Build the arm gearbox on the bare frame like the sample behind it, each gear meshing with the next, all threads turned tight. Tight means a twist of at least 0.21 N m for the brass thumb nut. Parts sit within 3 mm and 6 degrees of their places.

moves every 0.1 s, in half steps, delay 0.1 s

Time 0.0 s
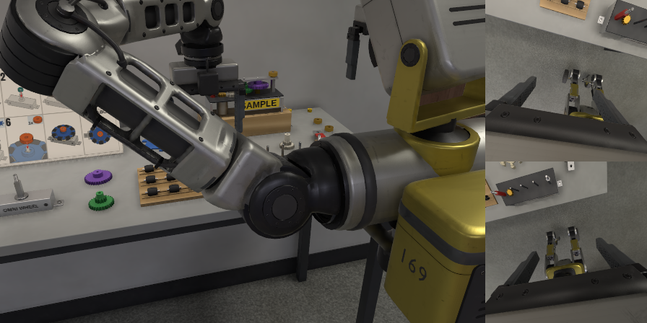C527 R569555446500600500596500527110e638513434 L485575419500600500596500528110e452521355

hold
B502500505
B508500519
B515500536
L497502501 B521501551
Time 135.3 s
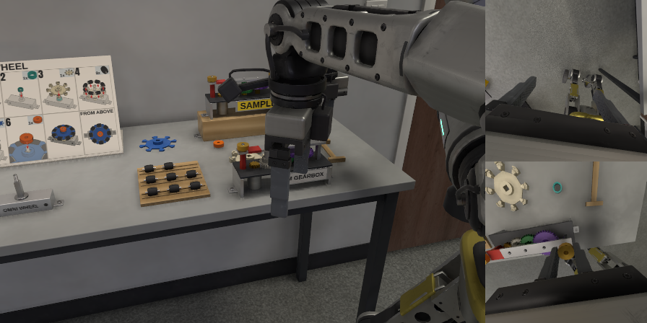C527 R550600486500600500594500534028e607553529 L518575369500600500534500594110e551521305

hold
hold
R502510501
R504520501
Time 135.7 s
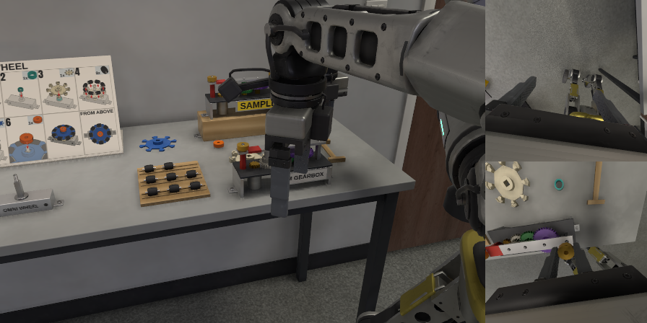C527 R550601486500600500594500534028e607554529 L518575369500600500534500594110e551521305

R504520501
R502516501
R500514500
R500514500
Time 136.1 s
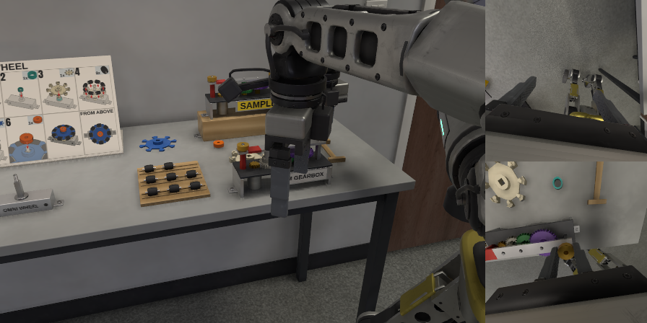C527 R551604486500600500594500534028e607555529 L518575369500600500534500594110e551521305

R500514500
R500512500
R500508500
R501504503500500500500
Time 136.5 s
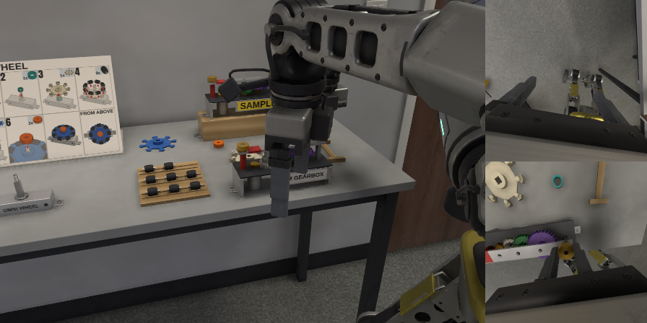C527 R550607486500600500594500534028e607556529 L518575369500600500534500594110e551521305

hold
hold
R501504503500546500500
R501504503500592500500
R501504503500610500500e503492499
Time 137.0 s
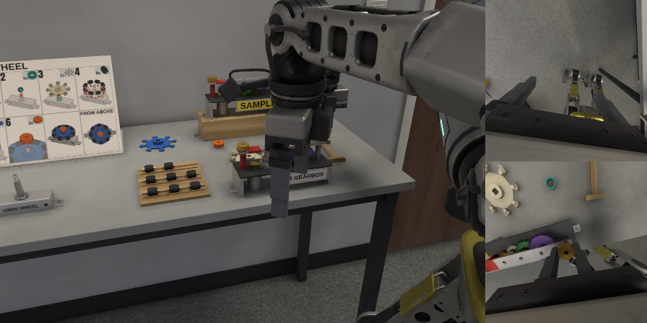C527 R550607486500600500600500502028e607556530 L518575369500600500534500594110e551521305

R501504503500610500500
R501502503500610500500
R501502503500612500500
R501502503500612500500e503492499
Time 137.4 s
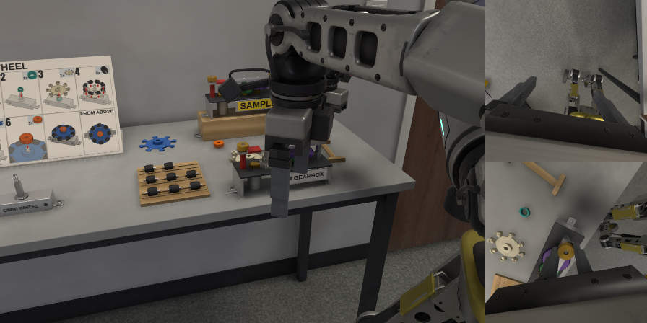C527 R550607486500600500569500428028e608555529 L518575369500600500534500594110e551521305

R501502503500612500500
R501502503500612500500
R501502503500612500500
R502502501500610500500e503490499
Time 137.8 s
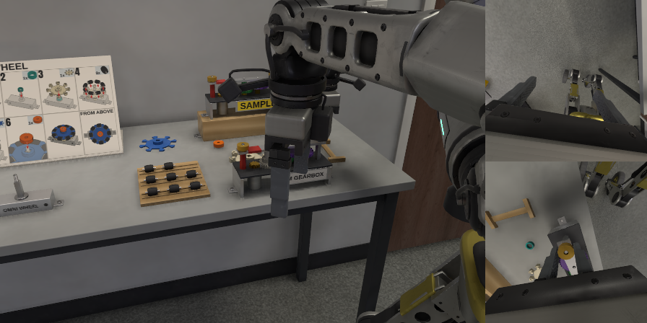C527 R550607486500600500493500400028e608554529 L518575369500600500534500594110e551520305

R502500501500610500500
R502500501500612500500
R502500501500612500500
R502500501500612500500e503492499
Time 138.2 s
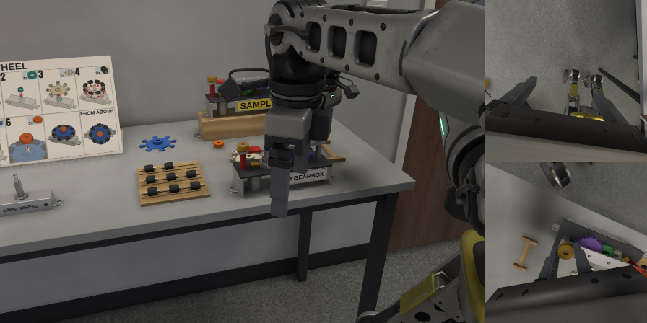C527 R550607486500600500422500438028e608552529 L518575369500600500534500594110e551520305

R502500501500612500500
R502500501500610500500
R502500501500610500500e503492499
R502498501500610500500
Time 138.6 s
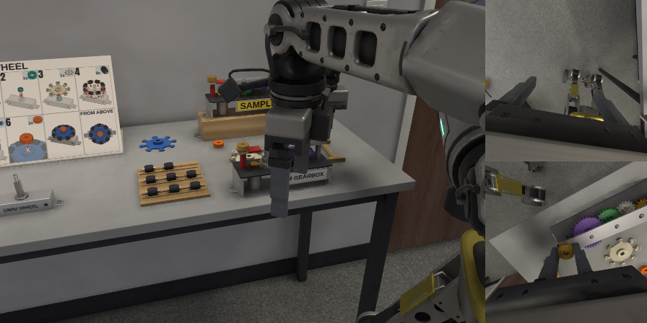C527 R550607486500600500401500516028e608551529 L518575369500600500534500594110e551520305

R502498501500604500510
R502498501500566500509
hold
hold
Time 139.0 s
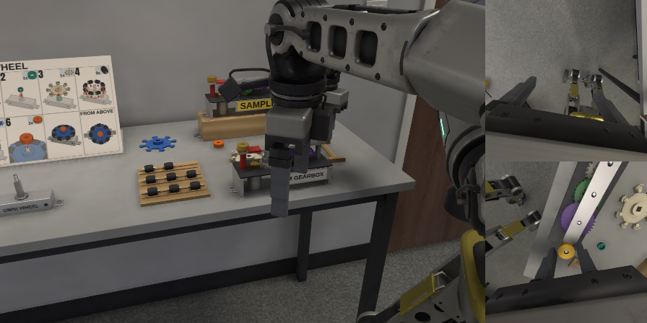C527 R551607486500600500421500561037e608550528 L518575369500600500534500594110e551520305

R500500500500492500500
R500500500500454500500e504498501
R500500500500414500500
R498500499500396500500
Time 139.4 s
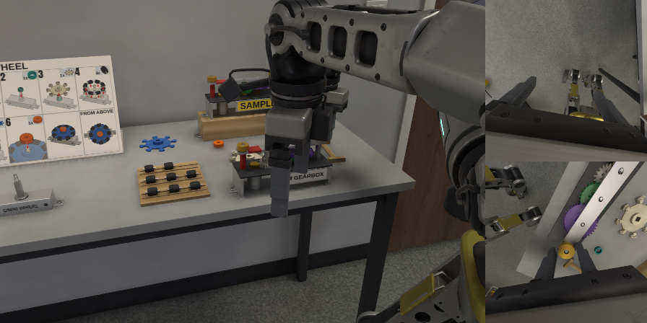C527 R551607486500600500405500532037e608550528 L518575369500600500534500594110e551521305

R499500502500392500500
R500500500500390500500e500502500
R500500500500390500500
R498500499500392500500
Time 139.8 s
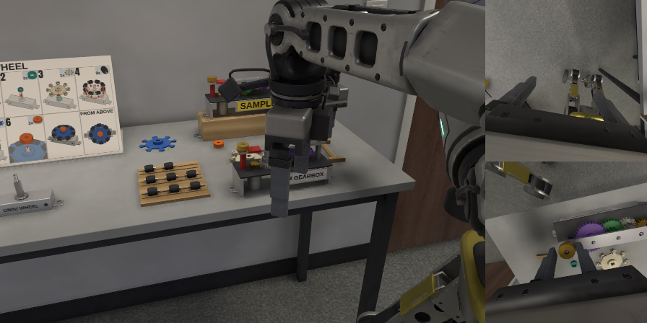C527 R551606486500600500412500452037e608551529 L518575369500600500534500594110e551521305

R500502500500392500500
R500500500500390500500e498500499
R500500500500390500500
R500500500500392500500
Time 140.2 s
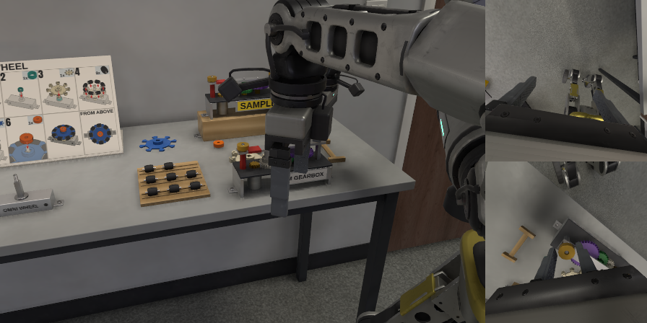C527 R550607486500600500476500403037e608553529 L518575369500600500534500594110e551520305

R500500500500392500500
R500500500500392500500
R500500500500392500500e500500500
R500500500500390500500
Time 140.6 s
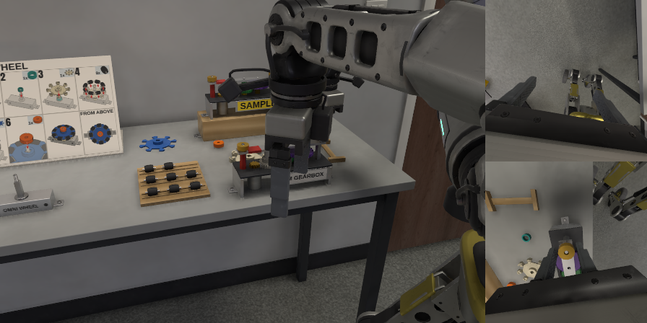C527 R551607486500600500554500416037e608554529 L518575369500600500534500594110e551520305

R500500500500390500500
R500502500500392500500
R500500500500392500500
R500500500500392500500e500502500
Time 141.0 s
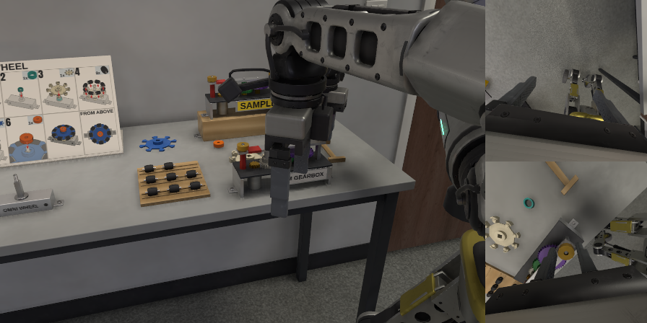C527 R551607486500600500598500483037e608556530 L518575369500600500534500594110e551520305

R500500500500392500500
R500500500500390500500
R500500500500390500500
R500500500500392500500e500500500
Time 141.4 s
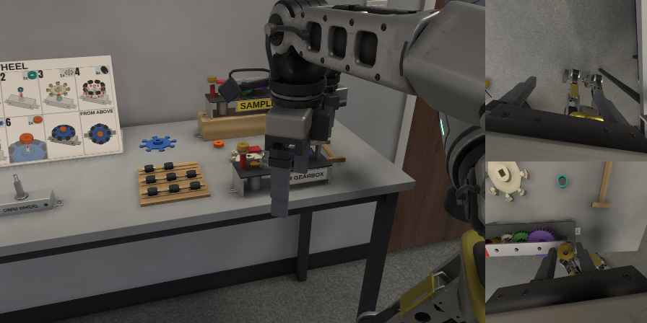C527 R551607486500600500579500561037e608557530 L518575369500600500534500594110e551521305

R500500500500392500500
R500500500500392500500
R499500502500392500500
R500500500500392500500e498502499
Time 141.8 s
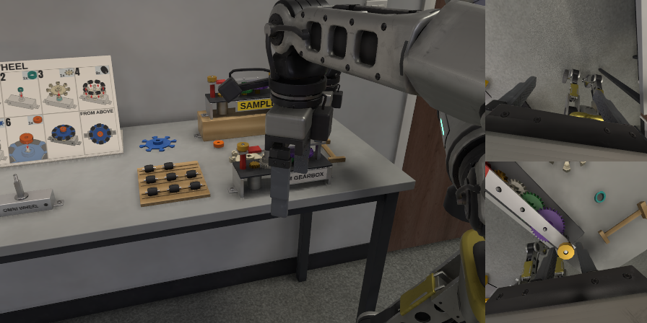C527 R551607486500600499510501599037e607558530 L518575369500600500534500594110e551520305

R500500500502398501500
R500500500502436501500
R500500500500478500500
hold
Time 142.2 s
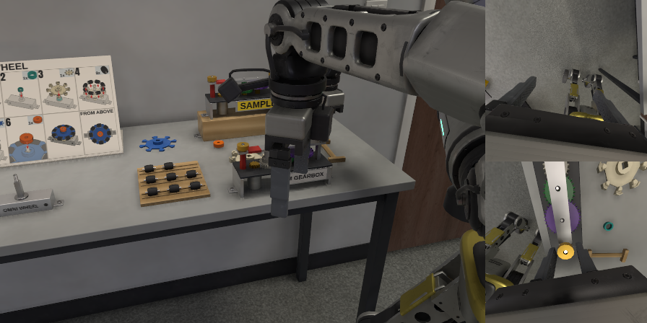C527 R551607486500600500462500592037e607558530 L518575369500600500534500594110e551521305

R500500500500500500463
hold
hold
hold
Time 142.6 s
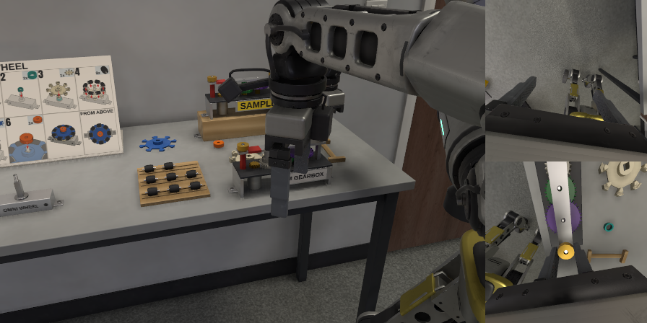C527 R551607486500600500462500592029e607558530 L518575369500600500534500594110e551521305

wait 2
R500500500500546500500
R500500500500592500500e499490497
R500500500500608500500
R499500502500608500500
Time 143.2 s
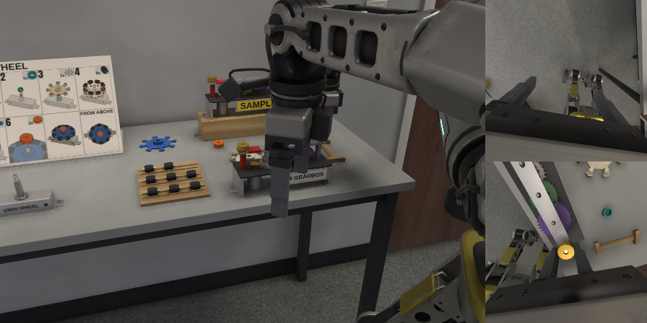C527 R551607486500600500515500599029e607557530 L518575369500600500534500594110e551520305

R499500502500608500500
R499500502500610500500
R499500502500610500500e501490498
R499500502500608500500
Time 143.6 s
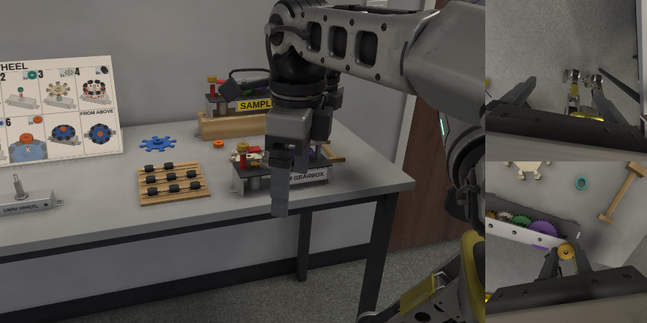C527 R551607486500600500583500556029e607556530 L518575369500600500534500594110e551521305

R501500503500608500500
R501500503500610500500
R501500503500610500500e503490499
R501500503500608500500
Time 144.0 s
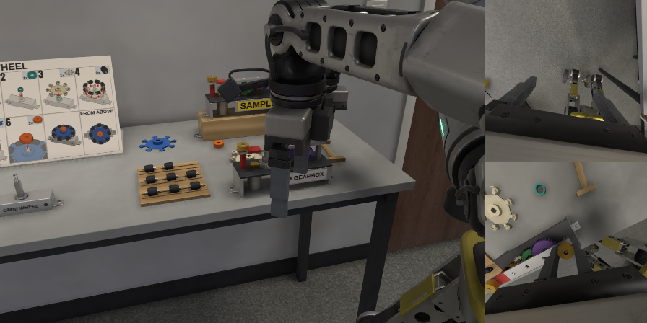C527 R550607485500600500597500478029e607555529 L518575369500600500534500594110e551521305

R501500503500608500500
R501500503500610500500
R501500503500610500500
R501500503500608500500e504492499
